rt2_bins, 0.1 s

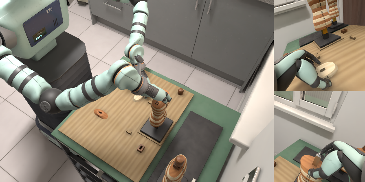R 658 1 259, 0 45 -89, 100 -1 -1, 29, tips 14 11 104, 13 67 105, 6 37 61. L 503 105 24, -1 -45 -89, -100 3 -1, 34, tips 13 -7 105, 13 -72 106, 6 -37 63. Base. Camera 856 -448 983, -32 48 -82, 83 55 -1

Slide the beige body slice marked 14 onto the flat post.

0 128 128 128 128 128 128 160 127 127 129 128 130 128 128 128 128 128 128 128 128 128 128 164 129 126 128 128 130 128 128 128 128 128 128 128
